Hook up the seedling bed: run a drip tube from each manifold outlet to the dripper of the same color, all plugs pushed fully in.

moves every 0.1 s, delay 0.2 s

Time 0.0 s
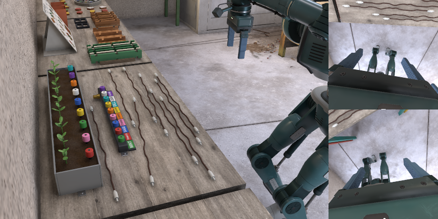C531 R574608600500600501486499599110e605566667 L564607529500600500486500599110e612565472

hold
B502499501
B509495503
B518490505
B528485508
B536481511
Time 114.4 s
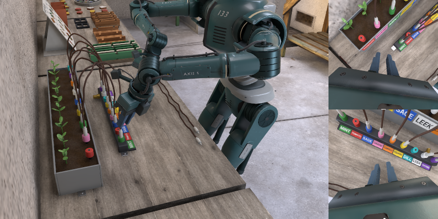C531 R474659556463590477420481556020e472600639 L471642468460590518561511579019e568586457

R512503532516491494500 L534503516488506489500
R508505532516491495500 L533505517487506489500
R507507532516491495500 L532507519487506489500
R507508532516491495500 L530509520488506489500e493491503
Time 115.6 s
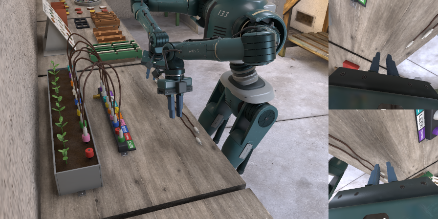C531 R486665598481592534402479503020e472594647 L513652493505595468584513553019e562578461

R506508531516491496500e499490494 L527515522488506489500
R506508531515491496500e500495493 L525519520487506489500
R506509531515491495500e500503495 L522524518488505490500
R506512531515492495500e499507497 L516531515489505490500
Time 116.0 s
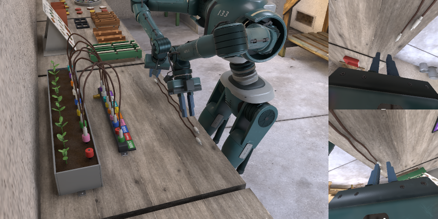C531 R489669612482584552402488485020e472593646 L525658503516585450590508542019e544577470

R506515529513493496500 L511535510490504492500
R504518520507496498500 L506533505494503495500
R502518511 L502527501
R501511504500500500500 L500516500
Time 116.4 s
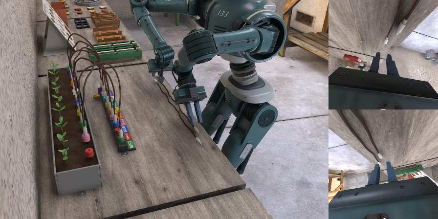C531 R492674625480572566404499471020e472596644 L532671509523572434594501535019e526589484

R501504501
hold
hold
R497503505 L502504493
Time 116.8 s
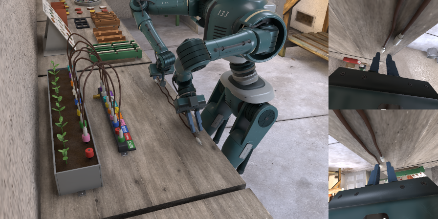C531 R492679628479571567405500470020e472599645 L533678510524570433594500534019e523595487

R495506510500499500500 L503508487500501500500
R495507511 L503510487
R496508508500499500500 L502509491
R498509504 L501506495
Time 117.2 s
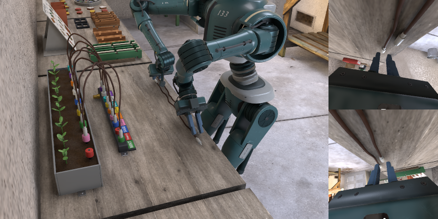C531 R491680630479571567405500470020e473599647 L533680507523571433594500533019e525595485

R499508501 L501504498
R499505500 L500503500
L500504500
R499500500 L500505500
